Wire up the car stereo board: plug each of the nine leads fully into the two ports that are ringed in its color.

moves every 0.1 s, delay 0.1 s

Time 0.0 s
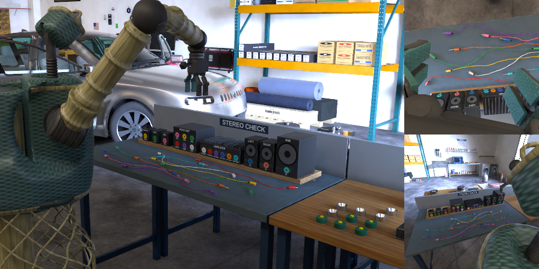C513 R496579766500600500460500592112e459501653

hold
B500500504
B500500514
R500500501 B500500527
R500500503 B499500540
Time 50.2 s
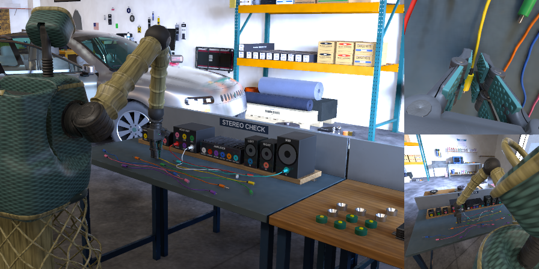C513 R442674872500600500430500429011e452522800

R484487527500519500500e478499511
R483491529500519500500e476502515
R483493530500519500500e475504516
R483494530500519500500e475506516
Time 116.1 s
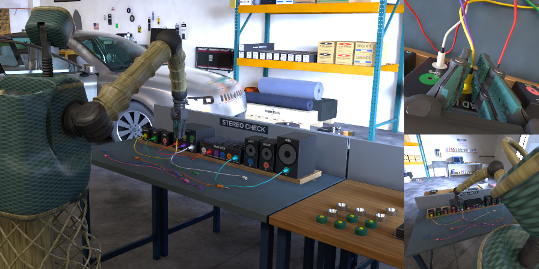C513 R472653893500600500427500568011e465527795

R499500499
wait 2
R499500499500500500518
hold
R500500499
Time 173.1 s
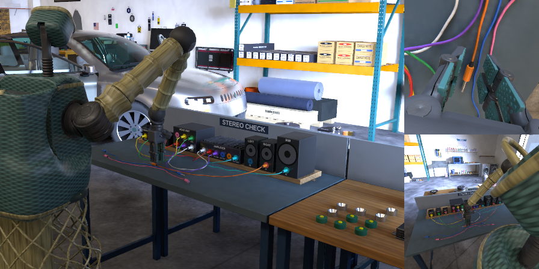C513 R447672844500600500430500428030e481523775

R500500500500500500491
R500502500
R499505500500501500500
R498509500
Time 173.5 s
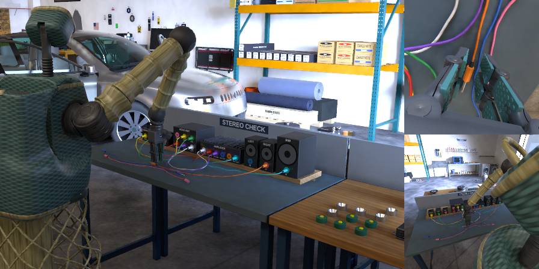C513 R447673844500600500430500428021e481523775

R498513500499501500500
R499513500
R500509500500501500500
hold
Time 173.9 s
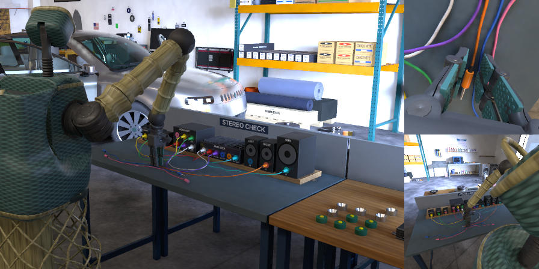C513 R446678844500600499429499429021e480525779

hold
hold
R500501500500500499479
hold
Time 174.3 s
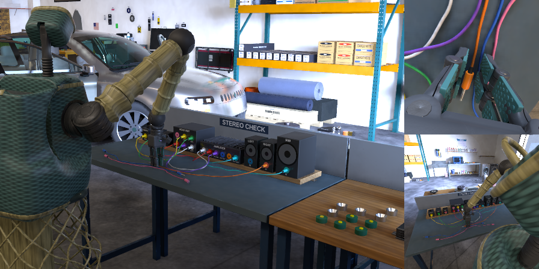C513 R446678844500600500429500430021e480525779

R500501500500500500500
hold
hold
hold
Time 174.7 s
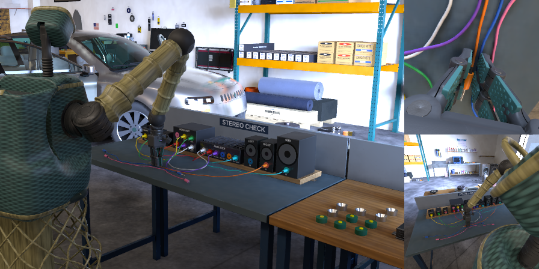C513 R446678844500600500429500430012e480525779

R501497500
R504491500500501500500e504497491
R508482498500506500500e506491483
R513475497500513500500e504486478
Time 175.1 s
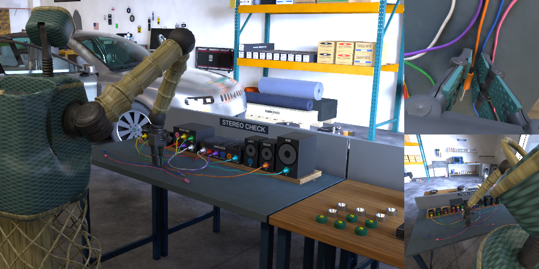C513 R448676844500600500428500431011e480525778

R519473496500516500500e504485476
R525476495500518500500e506487474
R531482494500518500500e506491477
R534488494499518499500e508495479
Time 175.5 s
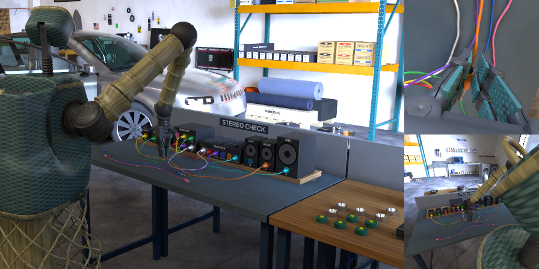C513 R457665842500600500413500451012e483518767

R535492494499518499500e507497482
R535495494500518500500e506497485
R535497493500518500500e506498487
R535498493500518499500e506500488
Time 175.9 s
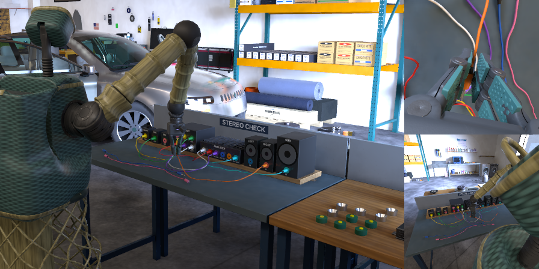C513 R472662839499600500403499477012e486517759

R535500493500518499500
R536500493500518499500
R536500493500518499500
R535500493500518500500
